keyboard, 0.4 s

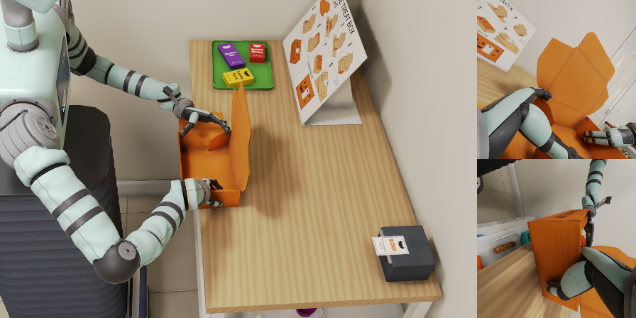R 29 1303 1048, 64 76 7, -15 4 99, 20, tips 13 30 102, 18 65 105, 3 61 104. L -19 1259 1250, 11 7 -99, -99 6 -11, 81, tips 18 23 96, 18 -103 96, 8 -105 96. Base. Camera 2190, 4 73 68, 100 -6 0

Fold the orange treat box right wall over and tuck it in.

R> i1 e1 x16 thumb 2 9 -5 index 0 -6 -2 middle 0 -2 -2
